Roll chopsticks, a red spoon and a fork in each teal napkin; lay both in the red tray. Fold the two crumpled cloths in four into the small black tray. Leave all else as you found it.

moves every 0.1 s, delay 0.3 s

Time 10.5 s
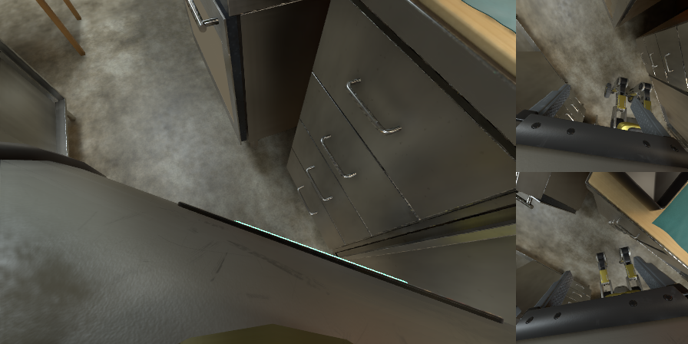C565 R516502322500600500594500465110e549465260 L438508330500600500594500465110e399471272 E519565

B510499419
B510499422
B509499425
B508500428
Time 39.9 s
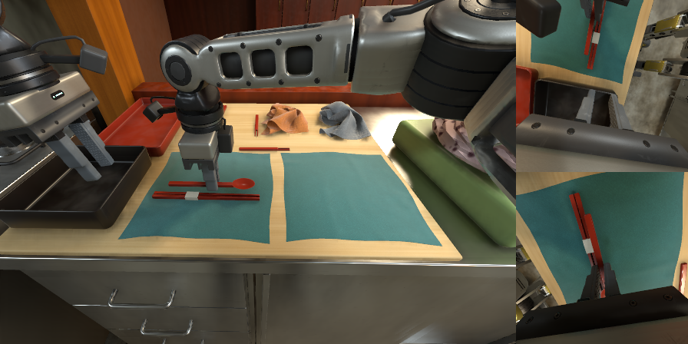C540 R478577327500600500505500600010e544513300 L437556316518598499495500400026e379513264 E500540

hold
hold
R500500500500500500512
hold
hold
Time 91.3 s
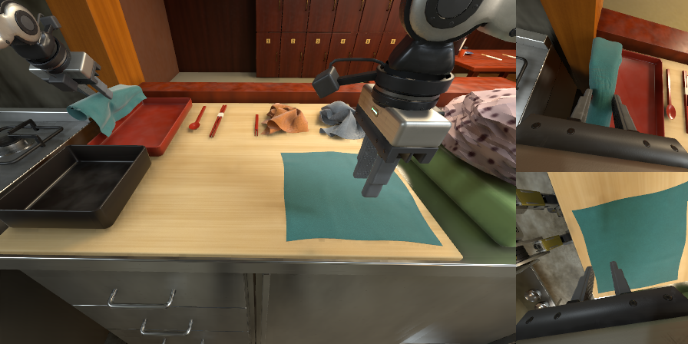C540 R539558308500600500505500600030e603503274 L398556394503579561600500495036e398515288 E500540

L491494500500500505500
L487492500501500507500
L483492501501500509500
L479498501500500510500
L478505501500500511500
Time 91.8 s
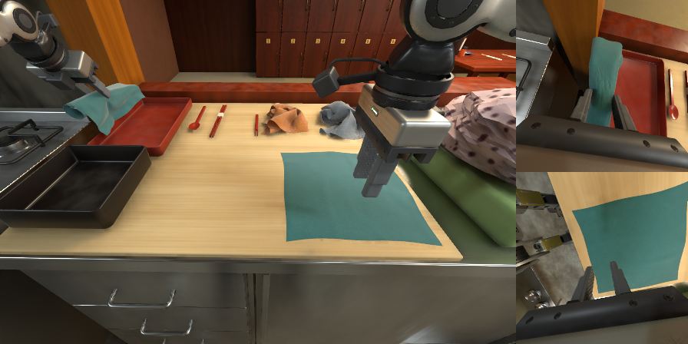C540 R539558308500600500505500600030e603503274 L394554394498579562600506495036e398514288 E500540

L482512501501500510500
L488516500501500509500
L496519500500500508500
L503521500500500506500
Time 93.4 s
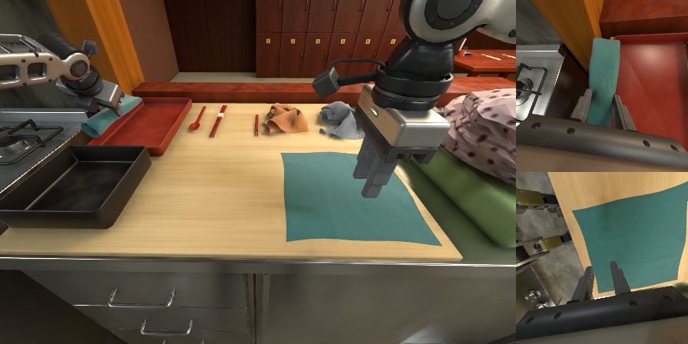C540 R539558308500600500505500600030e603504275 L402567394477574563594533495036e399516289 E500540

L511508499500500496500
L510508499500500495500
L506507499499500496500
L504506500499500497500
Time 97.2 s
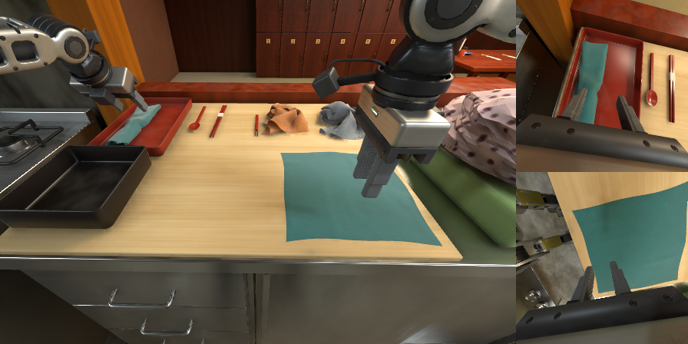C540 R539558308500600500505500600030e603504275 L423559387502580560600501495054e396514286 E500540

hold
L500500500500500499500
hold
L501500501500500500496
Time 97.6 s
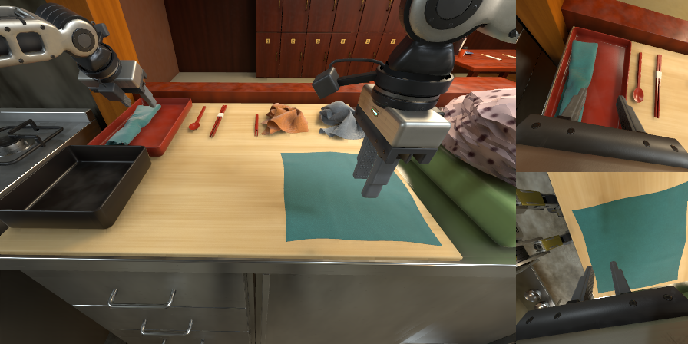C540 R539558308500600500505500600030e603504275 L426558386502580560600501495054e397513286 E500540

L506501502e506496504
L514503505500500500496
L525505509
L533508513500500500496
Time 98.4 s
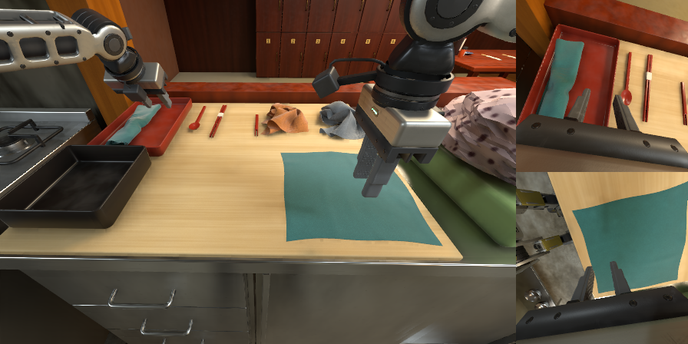C540 R539558308500600500505500600030e603504275 L440561391503580560600500495042e407513293 E500540

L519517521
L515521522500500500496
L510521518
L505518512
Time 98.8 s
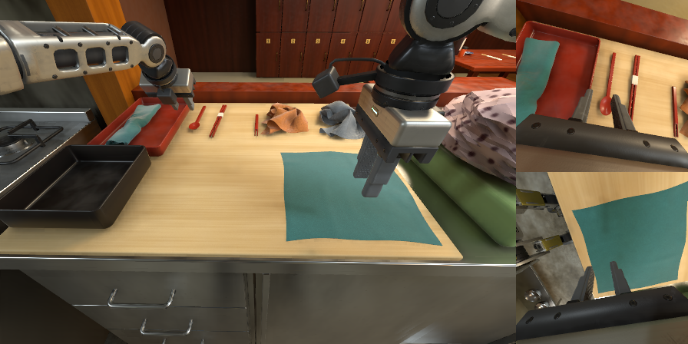C540 R539558308500600500505500600030e603503275 L452568401503580560600500494030e421518301 E500540

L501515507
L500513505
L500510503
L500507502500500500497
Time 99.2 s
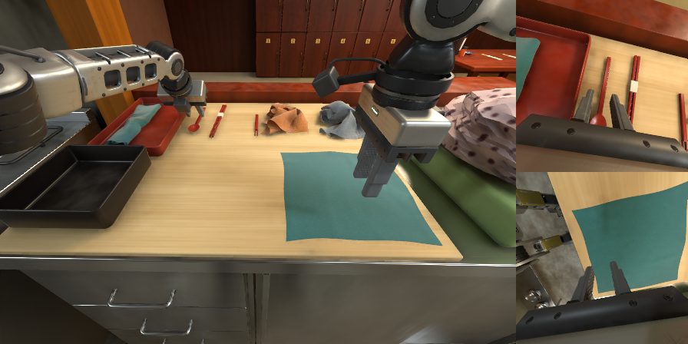C540 R539558308500600500505500600030e603503275 L454575405503580560600500495030e430526304 E500540

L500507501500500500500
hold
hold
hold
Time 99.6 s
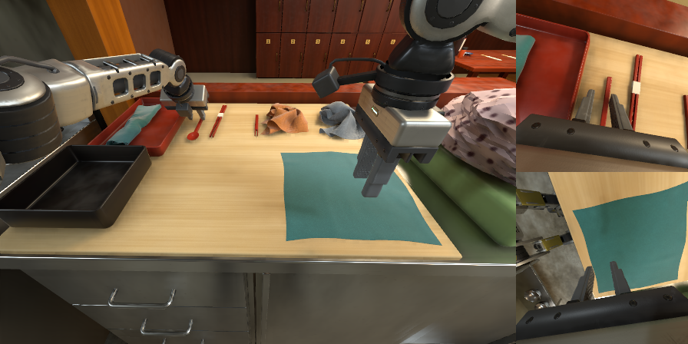C540 R539558308500600501505499600030e603504275 L455577406504580561600500495027e431527305 E500540

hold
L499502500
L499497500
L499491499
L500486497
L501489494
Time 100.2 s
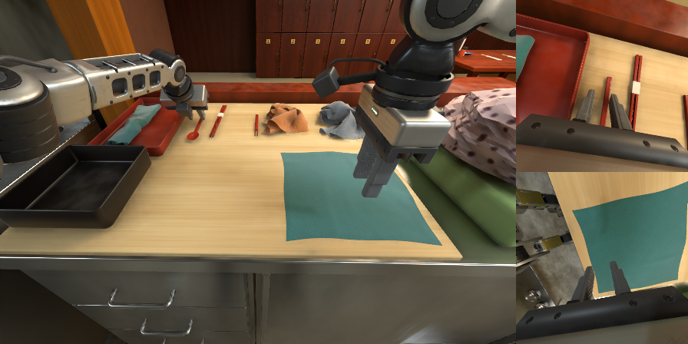C540 R539558308500600500505500600030e603503274 L454577406504580560600500495027e430527304 E500540

L501494491499500500500
L503497485498501500500e485486494
L504499480498501500500e482485493
L504499481498501500500e485487493
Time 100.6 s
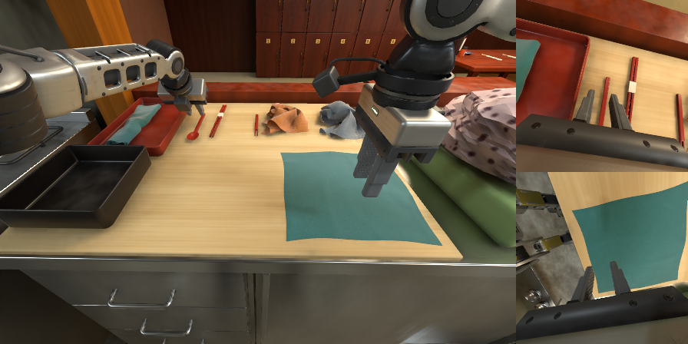C540 R539558308500600500505500600030e603503274 L455572404503580560600500495027e427523303 E500540

L503500485
L502500492
L500501497499500500500
hold
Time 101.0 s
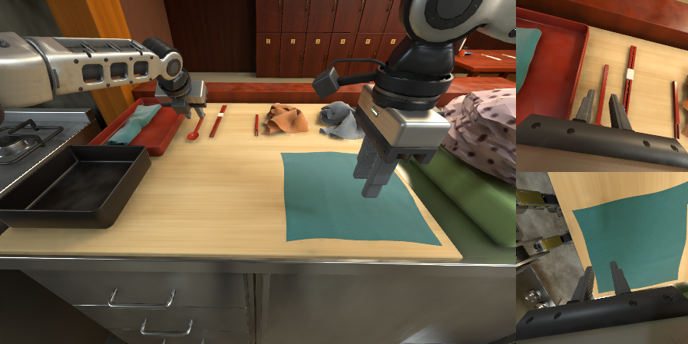C540 R539558308500600500505500600030e603504274 L456572396504581558600500493027e421518301 E500540

hold
L501502499
L501504499
L500507498
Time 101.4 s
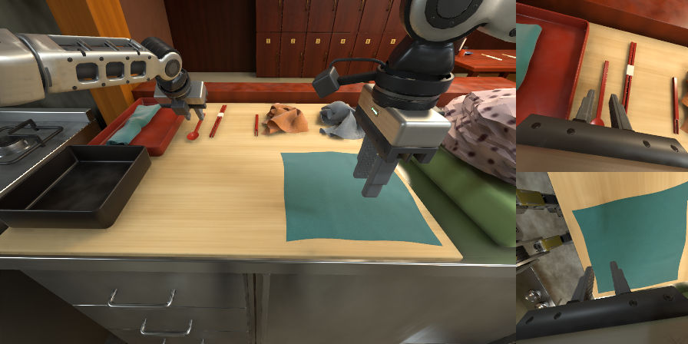C540 R539558308500600500505500600030e603504274 L456572395504582557600500493027e420518301 E500540

L500510497
L500511497
L501510497
L500508498
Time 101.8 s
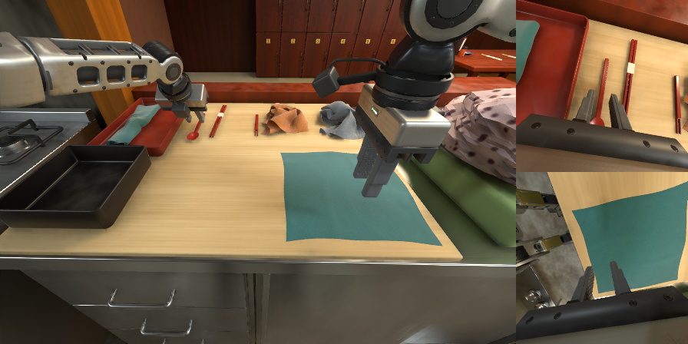C540 R539558308500600500505500600030e603504275 L456575394504582557600500493027e420518301 E500540

L500506498
hold
hold
hold
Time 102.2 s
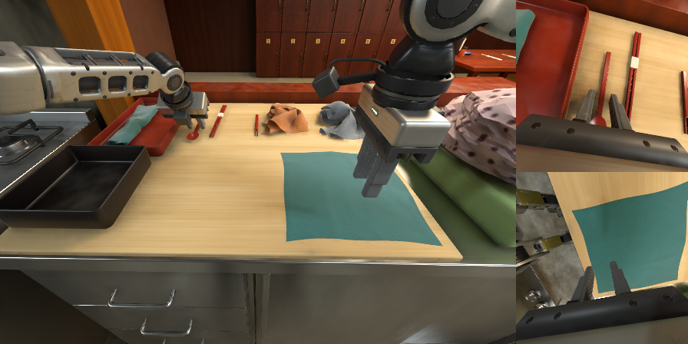C540 R539558308500600500505500600030e603504275 L457579393504582557600500493027e419520301 E500540

L500500500500500500494
hold
L500500500500500500494
hold
L500500500500500500495
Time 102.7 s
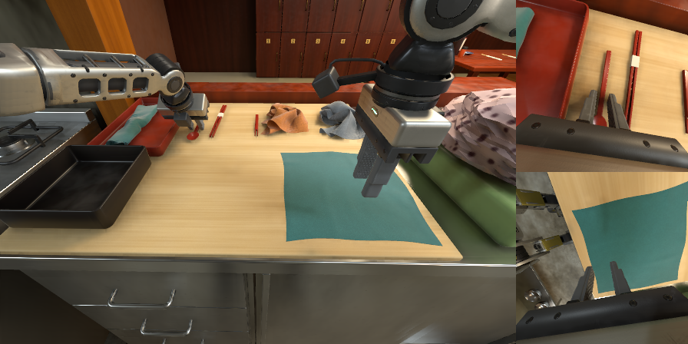C540 R539558308500600500505500600030e603504275 L457579393504582557600500493021e419520301 E500540

hold
L500500500500500500497
hold
hold
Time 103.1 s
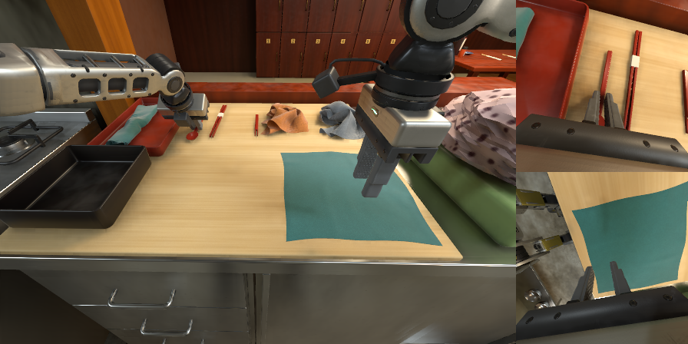C540 R539558308500600500505500600030e603504275 L456579393504582557600500493010e419520301 E500540

hold
R503500500 L501493498500501500500
R507499499 L502485495
R511499498 L504478492500502500500
R513499498 L506478490500503500500
R512499499 L508483489500504500500
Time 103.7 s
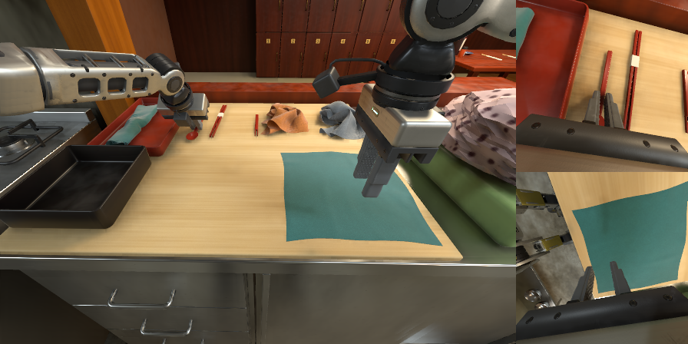C540 R540558307500600500505500600030e604504274 L457577393504582557600500492010e418518300 E500540

R511498499 L510489488500505500500e495489495
R511498498 L514492487500508500500
R512498498 L518493485500511500500
R512498498 L522495484500513500500
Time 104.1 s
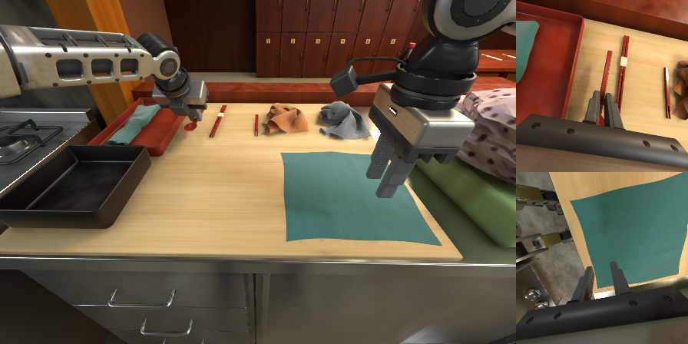C540 R545558307500600500505500600030e608506270 L459569388507582557599500488010e415513297 E500540

R512498498 L525495483500514500500
R512499498 L528495482499516500500
R512499498 L530495481499518500500
R511498499 L531497480500519500500e500500500
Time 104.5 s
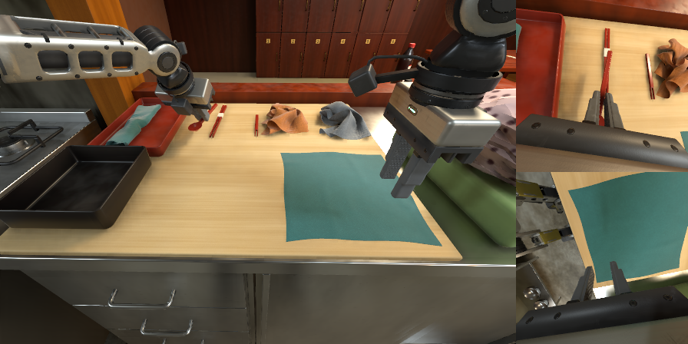C540 R550557306500600500505500600030e611508267 L468566382516582555596500471010e413512296 E500540

R510498499 L532497480500519500500e502499500
R509499498 L533497480500519500500e504501502
R509499498 L533497481500518500500e505505504
R508499499 L532499481500518500500e507505505
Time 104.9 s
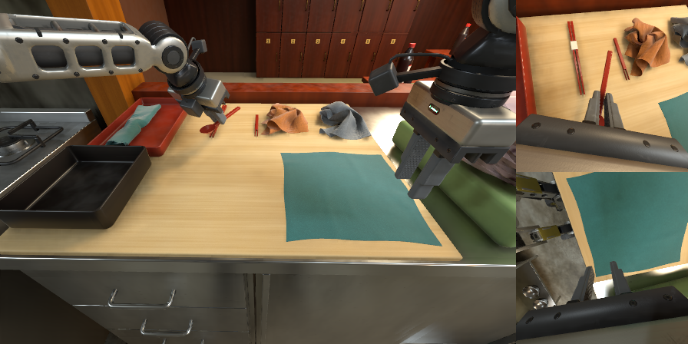C540 R555556305500600501505499600030e614509263 L480564373530582549585500447010e413512296 E500540

R506500499 L531500482500517500500e508505505
R505500499 L531500482500517499500e509505505
R504500499 L531501481499517499500
R504500499 L533502481499517500500
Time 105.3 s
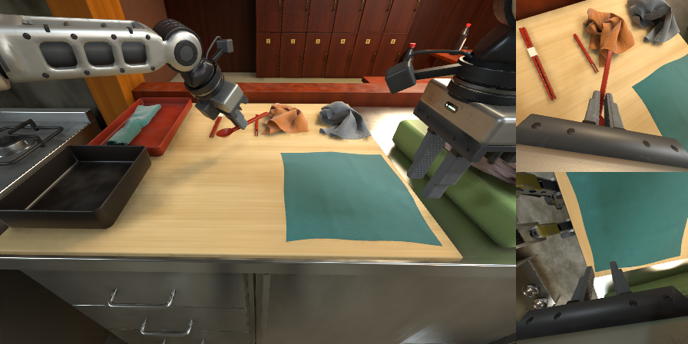C540 R559556304500600500505500600030e616511261 L494563364542582539567501426010e416513298 E500540

R504500499 L535503481500518500500
R504500499 L536505480500519500500
R503500499 L537505480500519500500e521508507
R503500500 L536506480500518500500e524507507
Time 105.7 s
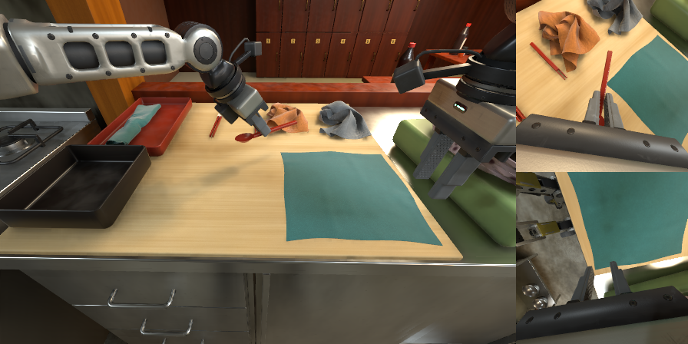C540 R560556304500600500505500600030e617511260 L508564356551582526546500411010e422517301 E500540

R503500500 L535506481500518500500e526510507
R502500499 L532507483500516500500e526510506
R502500499 L528508485500514499500
L523508488500511499500
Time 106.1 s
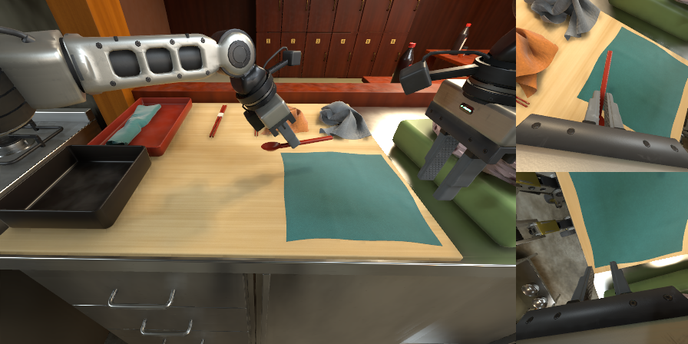C540 R562556303500600500505500600030e618512259 L525566346556582509516500401010e432521304 E500540

R501500500 L519508490500509500500
L514509492500506500500
R501500500 L510511495500504500500
L507514497
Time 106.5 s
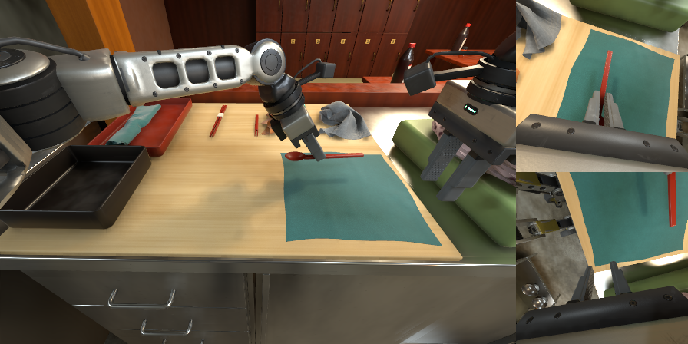C540 R563556303500600500505500600030e618512258 L535569341558582500500500400010e441525305 E500540

L505515497500502500500
R501500500 L504514497
L503510499
hold
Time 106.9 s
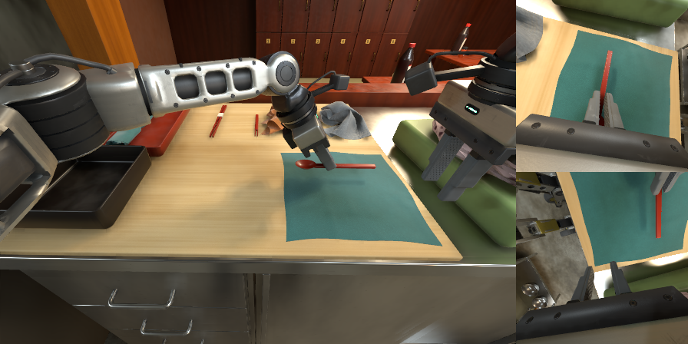C540 R563556303500600500505500600030e618512258 L539575338557582497495500400010e444529305 E500540

L500501500
hold
hold
L500500500500500500512
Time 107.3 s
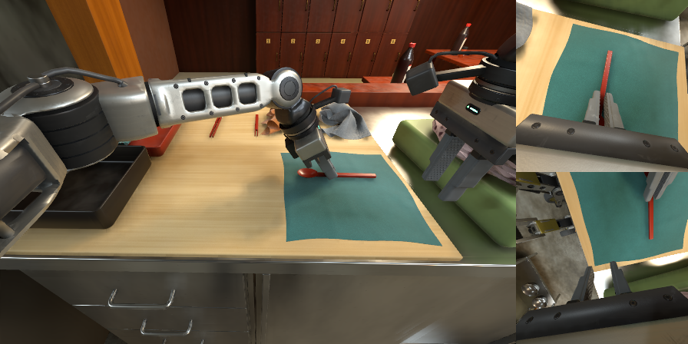C540 R563556303500600500505500600030e618513258 L540578338557582496493500400010e445530306 E500540

hold
hold
hold
hold
hold
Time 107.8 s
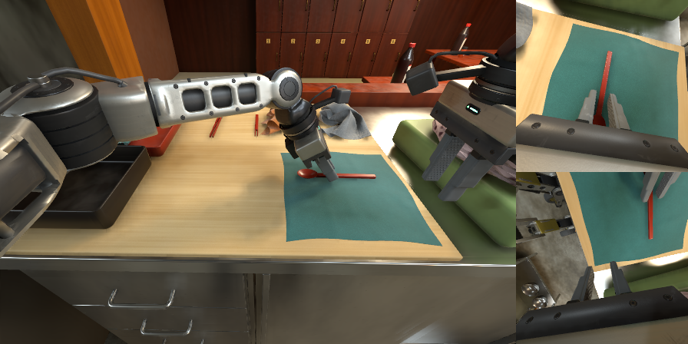C540 R563556303500600500505500600030e618513258 L540578338557582496493500400022e445530306 E500540

L499493500500500500511
L497487501
L495482502e496488499
L493481502500499500500e495486499
L491484504500497500500
L489489505500496500500
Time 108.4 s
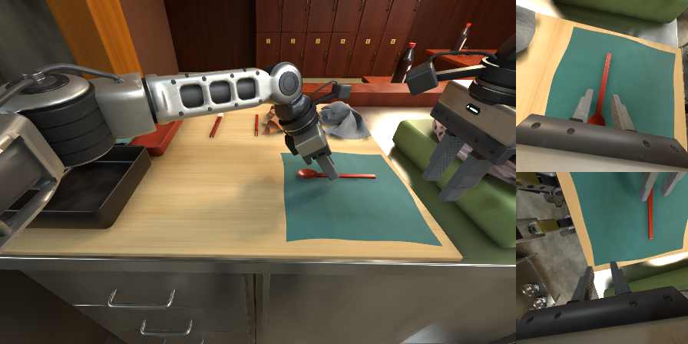C540 R563556303500600500505500600030e618513258 L539575338557582496494500400033e444528305 E500540

L485491509500493500500
L482492511500491500500
L478492515500488499500
L475493517500486499500
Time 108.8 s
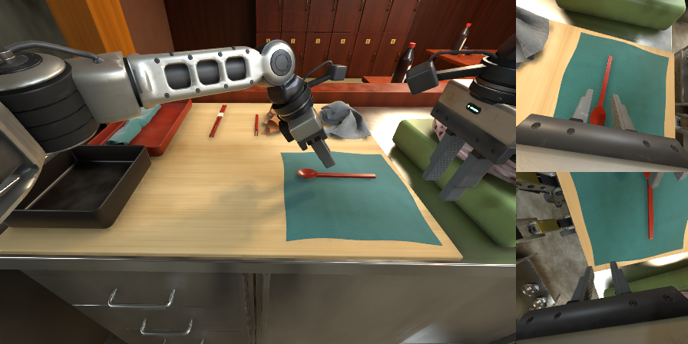C540 R563556303500600500505500600030e618513258 L535568340558582499498500400033e440524305 E500540

L472494519500484499500
L471494520500483499500e478490494
L469494522501482499500e479488493
L469495523501482499500e481490493
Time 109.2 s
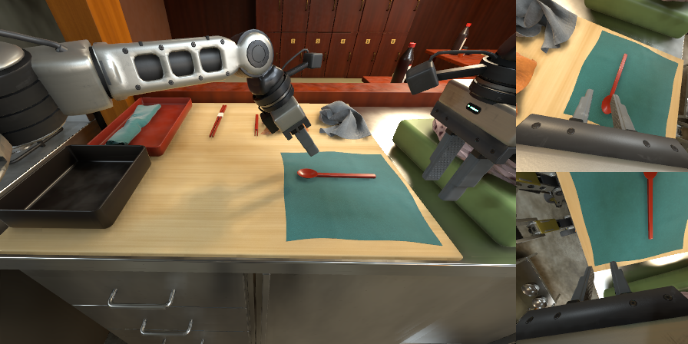C540 R563556303500600500505500600030e618513258 L524565348557581512521500402033e430521304 E500540

L469496524500482499500e485492494
L470497524500482499500e487492494
L472498523501482499500
L473499523501483499500
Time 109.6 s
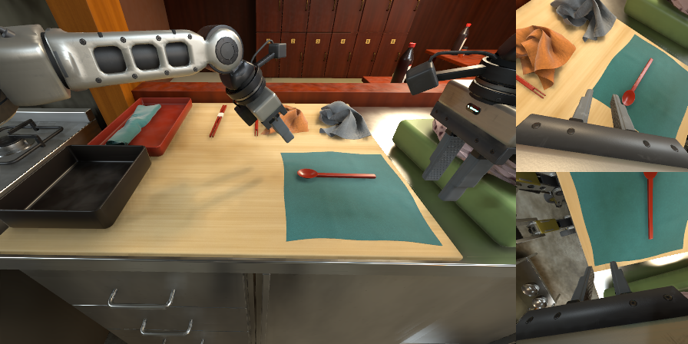C540 R563556303500600500505500600030e618513258 L510563358553580528546500411033e422517301 E500540

L475500523501484499500
L475501524501484500500
L474502525501483500500
L474502527501482499500e503495500
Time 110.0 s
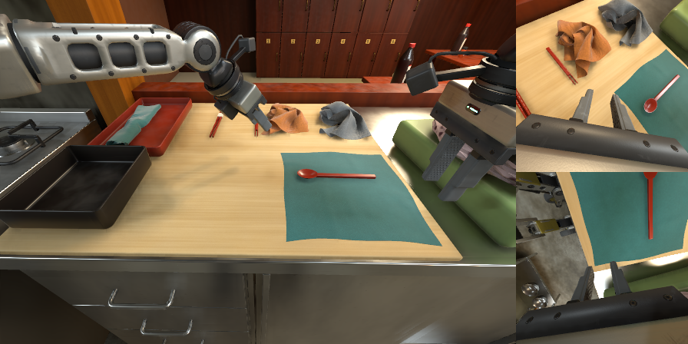C540 R563556303500600500505500600030e618513258 L499562368546579541567500426033e418515299 E500540

L474504529501481499500
L474505529501481500500
L474507529500482500500
L475506529501482500500
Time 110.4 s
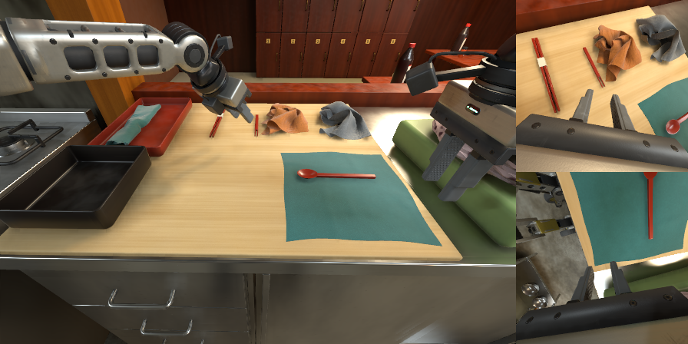C540 R563556303500600500505500600030e618513258 L489563379536578552582500443033e420513299 E500540

L476507528501483500500
L479508526501485500500
L482508524501487500500
L486508521501488500500
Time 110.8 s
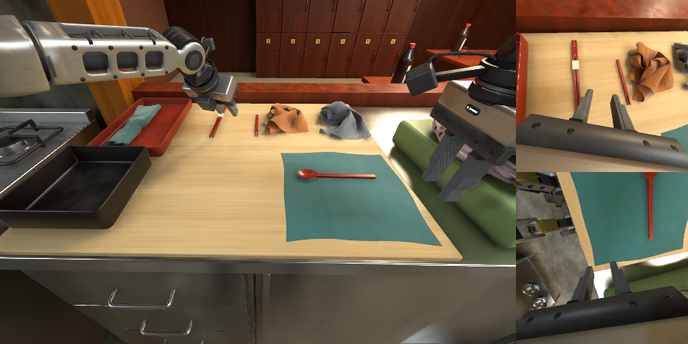C540 R563556303500600500505500600030e618513258 L477566393519577561595500470033e425516301 E500540

L490508517500491500500
L494509513500494500500
L497510510
L499513507501499500500
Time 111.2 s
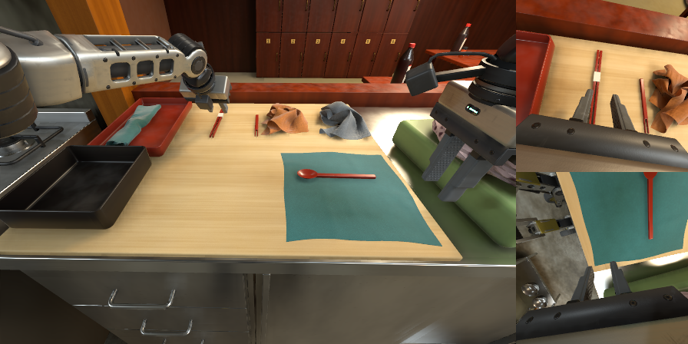C540 R563556303500600500505500600030e618513258 L471570402508577563599500487033e432521304 E500540

L500514506500499500500
L500515505500499501500
L501512504
L500508503500499500500
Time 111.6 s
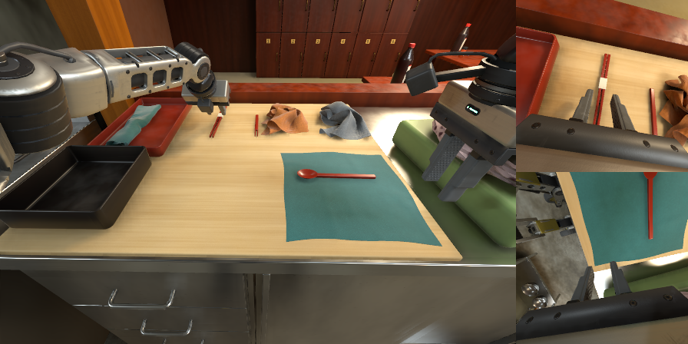C540 R563556303500600500505500600030e618513258 L470574405507577564600500490033e437526305 E500540

L500504501
hold
hold
L499500500500500500494
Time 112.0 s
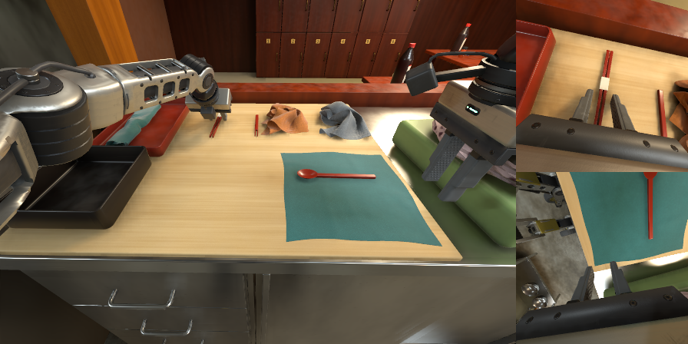C540 R563556303500600500505500600030e618513258 L471579407505577564600500492033e440529305 E500540

hold
L500500500500500500494
hold
L500500500500500500494
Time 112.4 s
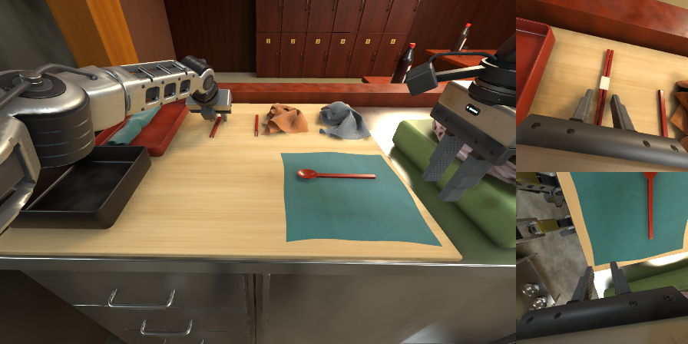C540 R563556303500600500505500600030e618513258 L470579407505577564600500491027e440529305 E500540

hold
L500500500500500500495
hold
L500500500500500500495
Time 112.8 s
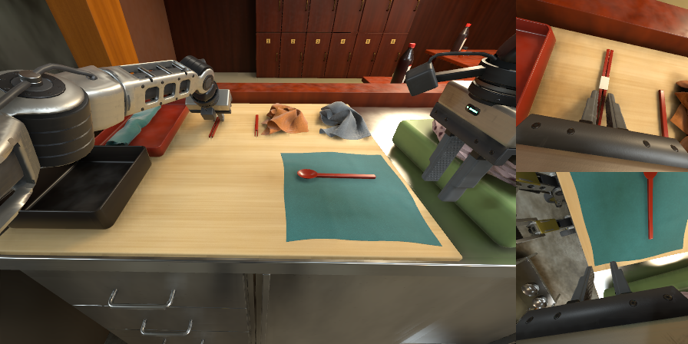C540 R563556303500600500505500600030e618513258 L470579407505577564600500492016e440529305 E500540

L500500500500500500504
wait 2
L501493498500501500500e497491498
L502485495
L502480490500502500500
L504480487500503500500
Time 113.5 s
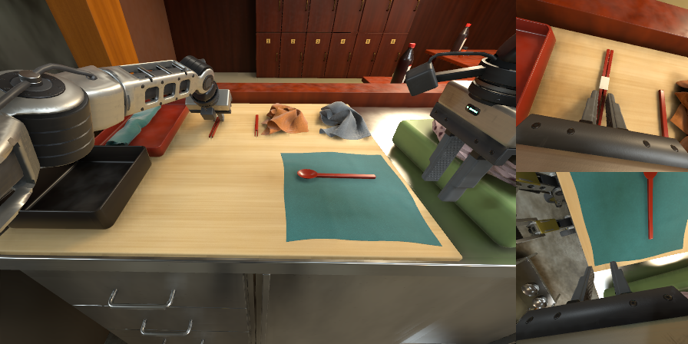C540 R563556303500600500505500600030e618512258 L471577406506577564600500491015e439527305 E500540

L505483486500505500500
L508488485500506500500
L511491483500509500500
L514492481499511500500
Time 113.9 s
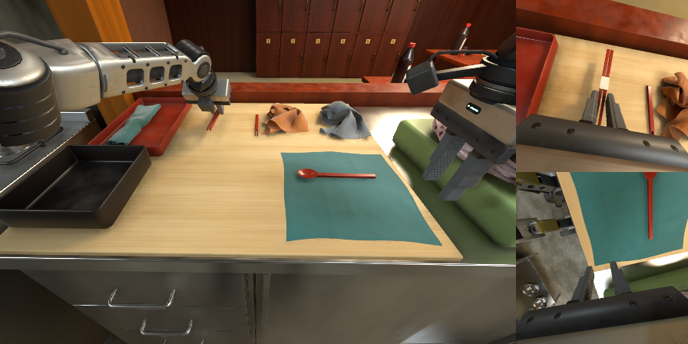C540 R563556303500600500505500600030e618513258 L472569402509577564599500487015e433520304 E500540

L517492479499513500500
L520493477499515500500
L522493476499517500500e488493495
L524494475499518500500
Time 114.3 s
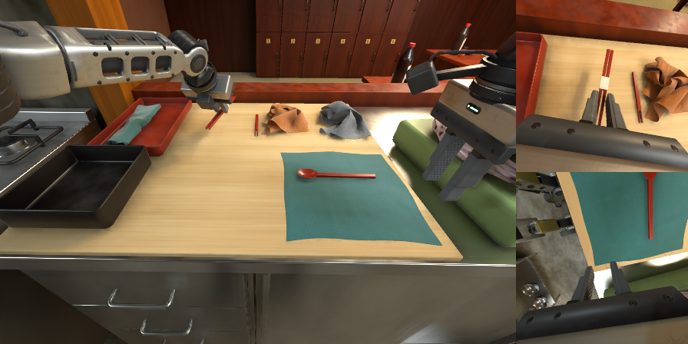C540 R563556303500600500505500600030e618513258 L478566393518577561596500471015e426516301 E500540

R500500500 L525495474499519500500
L526496473499519500500
L526497474499519501500
L526498474499519501500
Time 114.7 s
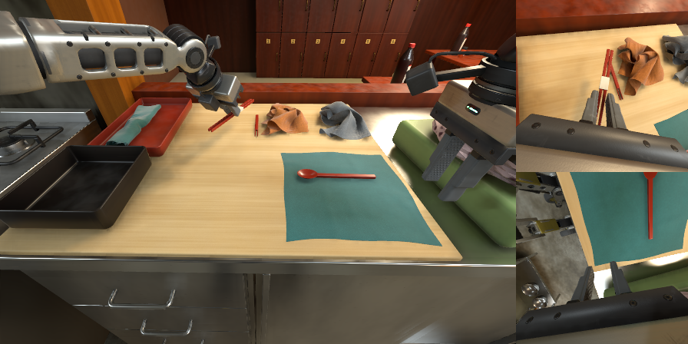C540 R563556303500600500505500600030e618513258 L488563382533578554585500447015e421514300 E500540

L526498475499518500500
L526499476499517500500e503502501
L527500476499517501500e506502502
L529501475500517501500e509503504
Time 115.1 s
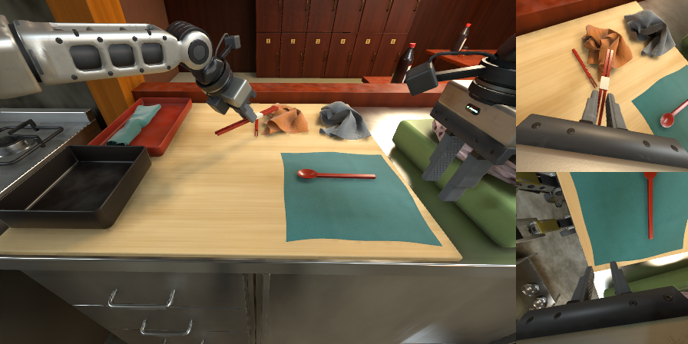C540 R563556303500600500505500600030e618513258 L498562371546579541567500426015e419516300 E500540

L531502474500518501500e511506505
L533503474499519500500e515507506
L535504473499520500500
L536504473500519501500
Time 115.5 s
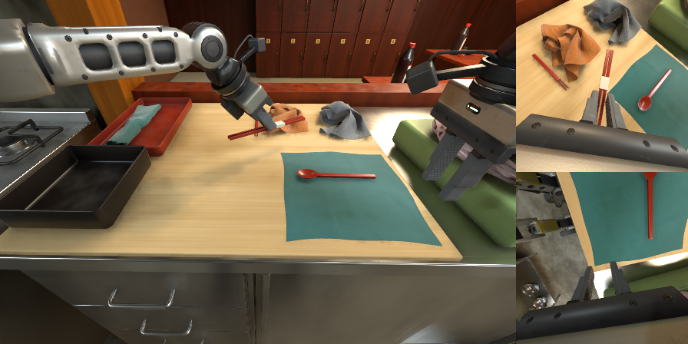C540 R563556303500600500505500600030e618513258 L512562358555580526542500409015e423517301 E500540

L535505474500518501500
L533506476500517501500
L531506478499516501500
L528506481500514501500
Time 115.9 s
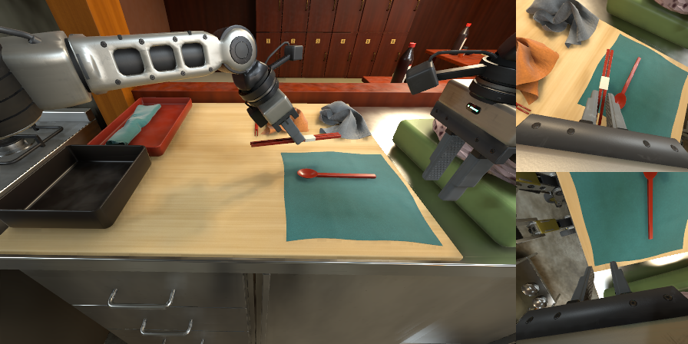C540 R563556303500600500505500600030e618513258 L527564347559580509515500401015e432521304 E500540

L523507484500511501500e522503502
L518507488500508500500
L513508492500505500500
L509510494500503501500
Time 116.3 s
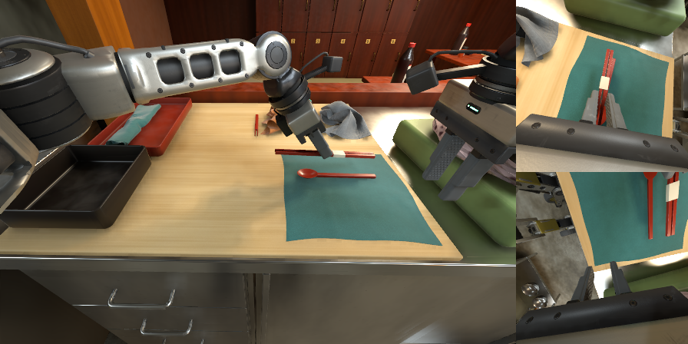C540 R563556303500600500505500600030e618513258 L537567339558581498497500400015e442524305 E500540

L506512496500502501500
L505514497
L504512498500501500500
L503509498
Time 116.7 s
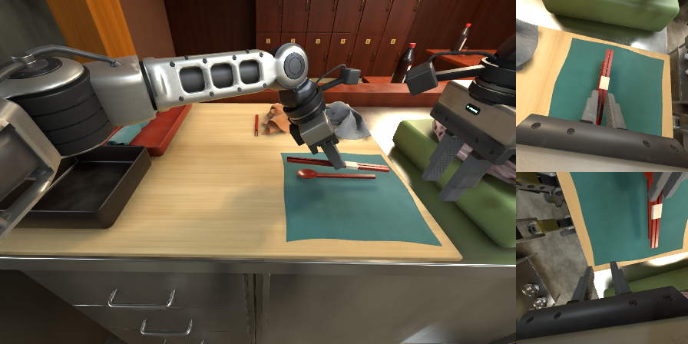C540 R563556303500600500505500600030e618513258 L542572336557582495491500400015e447526305 E500540

hold
L500502500
hold
hold
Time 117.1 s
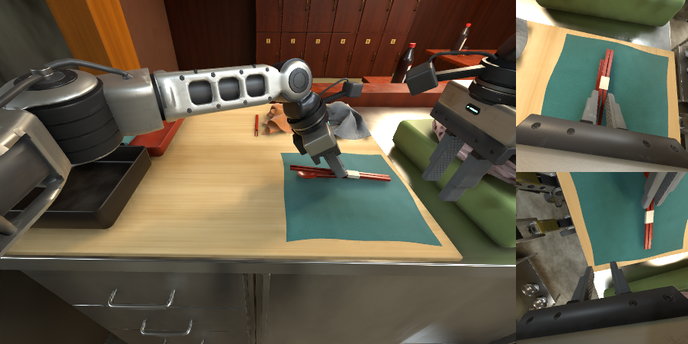C540 R563556303500600500505500600030e618513258 L543575335557582494490500400015e448529305 E500540

hold
L500500500500500500511
hold
hold
hold
